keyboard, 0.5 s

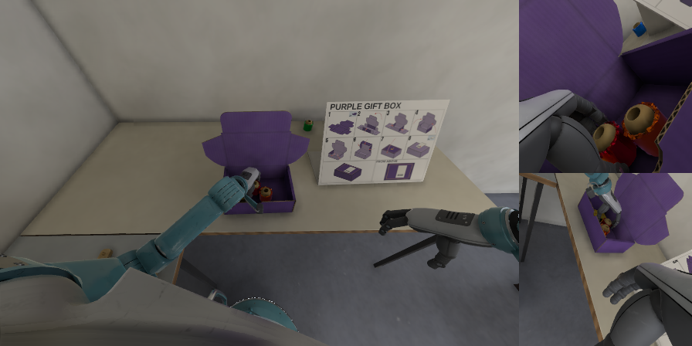R 325 392 123, 8 99 -11, -61 14 78, 80, tips 15 0 125, 21 94 125, 4 94 126. L -24 525 372, 7 97 23, -29 24 -93, 44, tips 15 -17 124, 22 -78 126, 4 -73 126. Base. Head 17 50. Camera 1333, 0 77 64, 100 0 0

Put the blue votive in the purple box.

L> r2 z9 thumb 0 2 0 index -1 -2 0 middle 0 -6 0
